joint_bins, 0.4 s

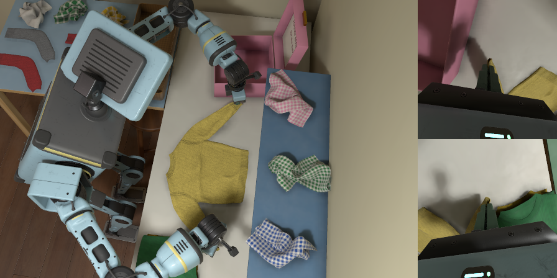R joints 118 53 -92 99 86 -85 65, 539 -300 860, 4 -1 -100, -32 -95 0, 2. L joints 134 47 -113 96 95 -75 64, 556 285 873, 6 2 -100, 30 -96 -1, 3. Torso joints 366. Base. Camera 578 -639 2399, -7 43 -90, 99 13 -1

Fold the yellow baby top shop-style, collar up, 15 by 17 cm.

129 129 129 129 128 127 132 0 128 128 128 128 128 128 128 12 128 128 128 128
